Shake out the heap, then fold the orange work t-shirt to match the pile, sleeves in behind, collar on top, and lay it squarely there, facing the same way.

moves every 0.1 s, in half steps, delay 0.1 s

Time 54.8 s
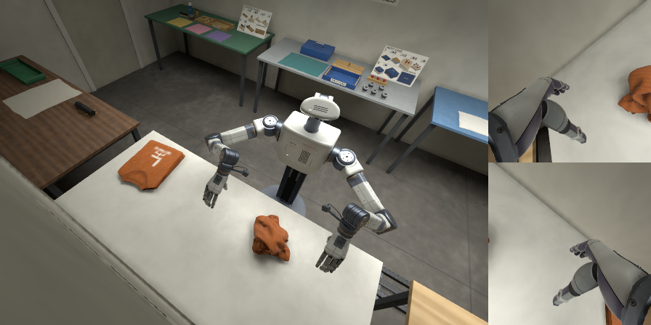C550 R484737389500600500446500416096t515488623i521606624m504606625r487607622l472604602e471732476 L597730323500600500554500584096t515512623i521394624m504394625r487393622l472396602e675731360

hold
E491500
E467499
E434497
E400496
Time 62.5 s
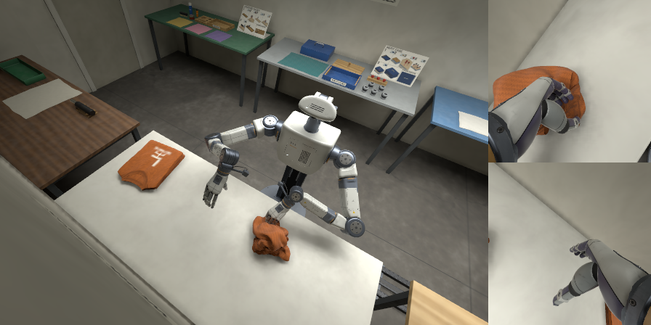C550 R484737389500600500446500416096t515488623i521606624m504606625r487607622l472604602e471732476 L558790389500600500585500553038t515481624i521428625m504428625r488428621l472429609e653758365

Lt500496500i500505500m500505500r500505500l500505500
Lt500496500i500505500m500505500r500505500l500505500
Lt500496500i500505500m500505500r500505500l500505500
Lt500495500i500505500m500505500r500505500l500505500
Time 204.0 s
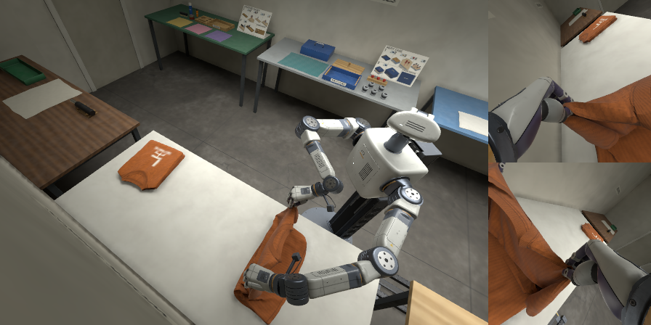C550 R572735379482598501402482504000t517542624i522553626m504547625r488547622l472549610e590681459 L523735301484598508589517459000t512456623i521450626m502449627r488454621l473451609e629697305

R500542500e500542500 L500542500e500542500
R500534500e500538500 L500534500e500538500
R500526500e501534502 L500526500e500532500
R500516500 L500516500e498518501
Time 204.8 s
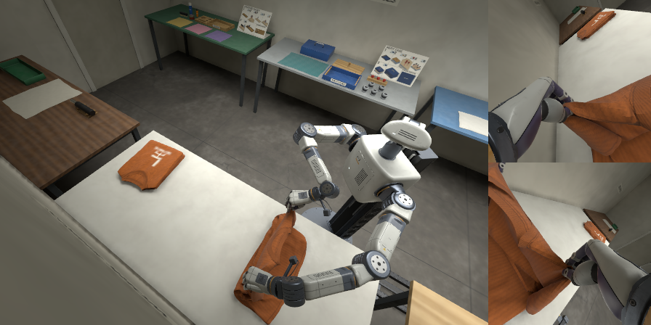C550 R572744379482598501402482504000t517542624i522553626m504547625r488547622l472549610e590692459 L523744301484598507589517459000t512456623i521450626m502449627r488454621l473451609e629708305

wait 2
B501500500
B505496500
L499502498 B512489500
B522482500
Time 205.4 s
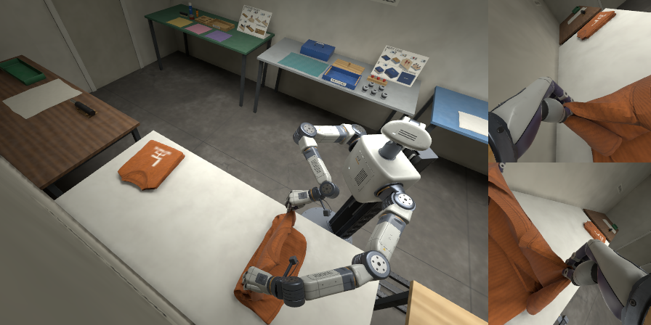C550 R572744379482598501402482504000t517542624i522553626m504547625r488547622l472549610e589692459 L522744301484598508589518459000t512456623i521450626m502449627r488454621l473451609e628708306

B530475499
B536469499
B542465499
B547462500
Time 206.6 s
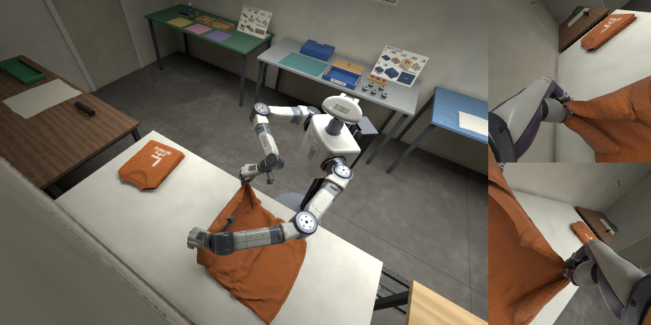C550 R513744417483598501402483505000t517542624i522553626m504547625r488547622l472549610e531692497 L463745340485599507589517458000t512456623i521450626m502449627r488454621l473451609e569708344

B523480500
B515488500
B507495500
hold
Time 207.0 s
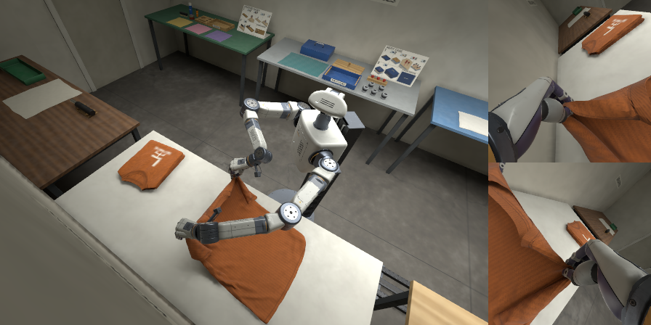C550 R500744426483598500402483505000t517542624i522553626m504547625r488547622l472549610e520692505 L450745348485599507589517458000t512456623i521450626m502449627r488454621l473451609e557708351

hold
hold
hold
hold
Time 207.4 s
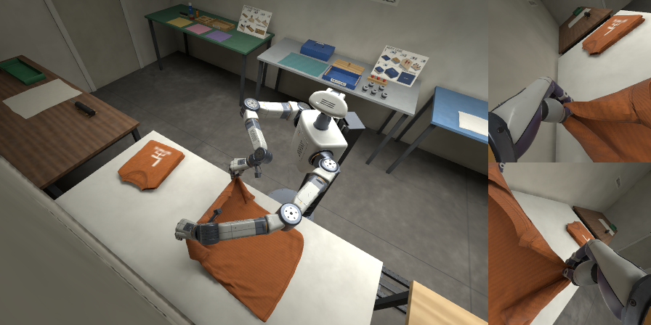C550 R501744425482598501402482505000t517542624i522553626m504547625r488547622l472549610e519692505 L451744347484598508589517458000t512456623i521450626m502449627r488454621l473451609e557708351

hold
hold
hold
hold
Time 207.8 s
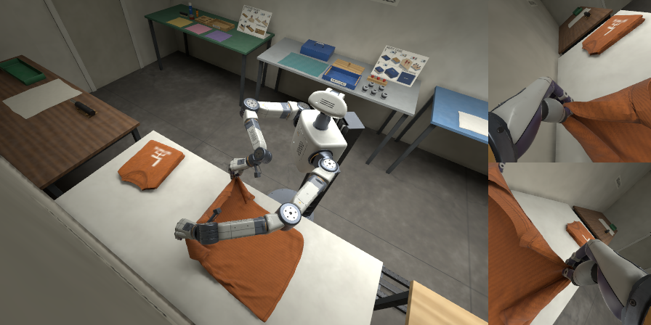C550 R501744425482598501402482505000t517542624i522553626m504547625r488547622l472549610e519692505 L451745348484598508589517458000t512456623i521450626m502449627r488454621l473451609e557709351

hold
hold
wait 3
R494512505500504500500 L494512505500496500500
R488524510500506497500 L488524507501494502500
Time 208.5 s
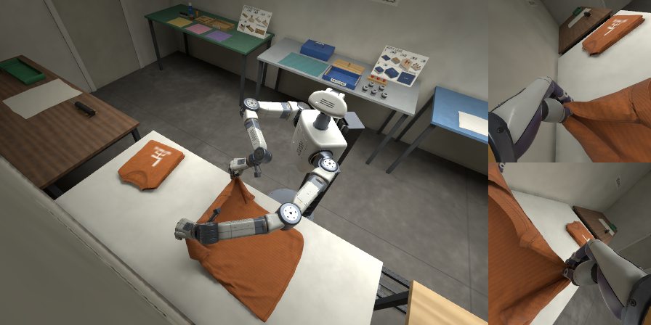C550 R501744425482598501402482505000t517542624i522553626m504547625r488547622l472549610e519692505 L451745348484598508589517458000t512456623i521450626m502449627r488454621l473451609e557709351

R482538512500508497500 L483538511501490502500
R479544515500510497500e492542506 L480544514500488503500
R479550515500512497500e491560505 L479550515500488503500
R480554516499514496500 L480554514501486504500
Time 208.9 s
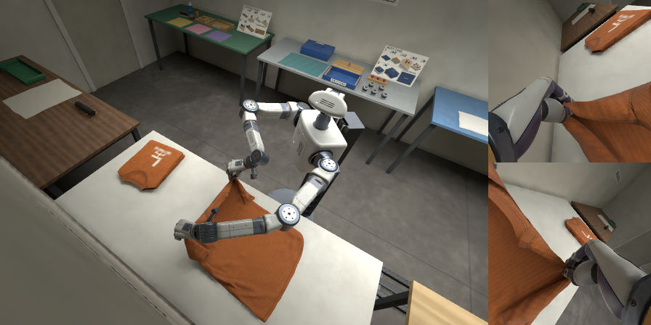C550 R498751427484599502402484510000t517542624i522553627m504547625r488547622l472549610e518697506 L448751350483598507591518464000t512456623i521450626m502449627r488454621l473451609e556711352

R479560515499514496500 L480558514501486504500
R482562512499512496500e497550503 L483562514500488503500
R483560511499510496500 L483560511500490503500
R486560511499508496500e501560507 L485560510500492500500
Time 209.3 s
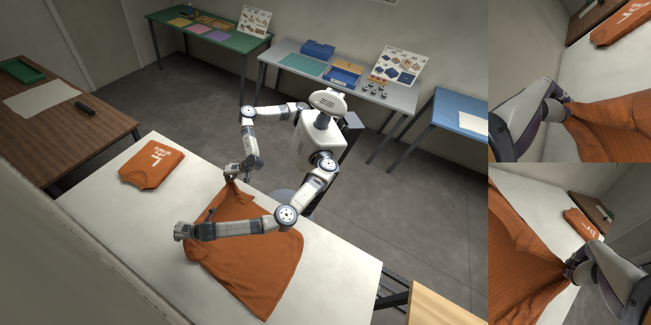C550 R494762430487599503403487519000t518542624i522553627m504547625r488547622l472549610e517707506 L444762352480598506594521472000t512456623i521450626m502449627r488454621l473451609e555716353

R486556509499506496500 L488558507500492500500
R491554508499506496500 L491554508500494500500
R491548505 L494550505500494500500
R495540504499504498500e503534500 L494538502
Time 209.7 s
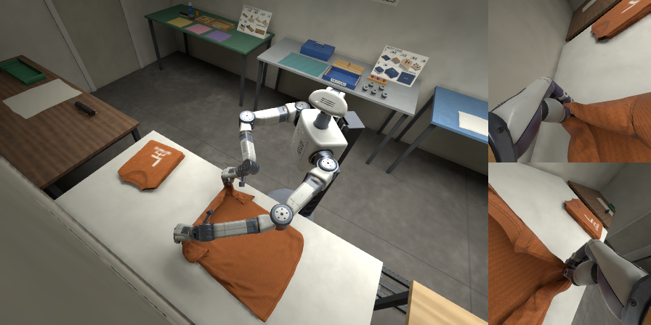C550 R491773432490600503403490523000t518542624i522553627m504547625r488547622l472549610e517716507 L441773354480598505595521476000t512456623i521450626m502449627r488454621l473451609e553721357

R497524503e503530503 L496522501
R500510503499502498500e501520502 L498510501498498501500
Re500502500
R500498500
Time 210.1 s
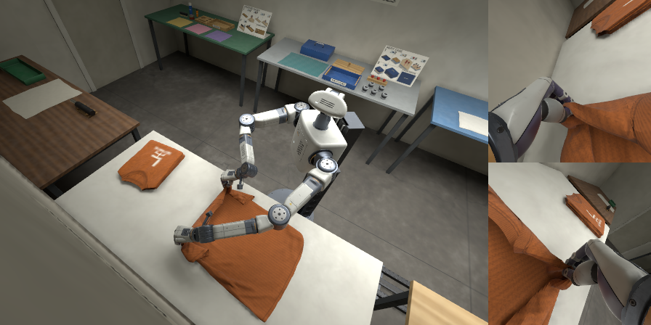C550 R490778432491600502404491525000t518542624i522553627m504547625r488547622l472549610e518721508 L440778354480598505595521478000t512456623i521450626m502449627r488454621l473451609e552724358

hold
hold
hold
hold
R502500499
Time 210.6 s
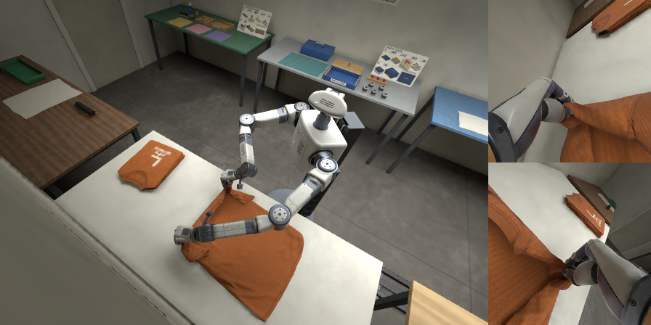C550 R490778432492600502404491525000t518542624i522553627m504547625r488547622l472549610e518721508 L440778354479598504595521478000t512456623i521450626m502449627r488454621l473451609e552724358

hold
hold
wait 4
B503498500
B511490500
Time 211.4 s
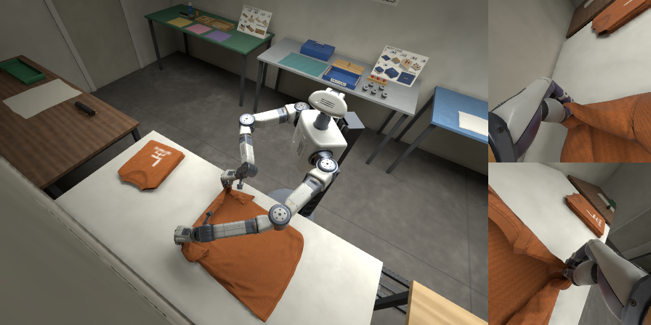C550 R491778432492600502404491525000t518542624i522553627m504547625r488547622l472549610e518721507 L440778354479598504595521478000t512456623i521450626m502449627r488454621l473451609e552724358

B523480500
B534472500
B538469500
B534472500
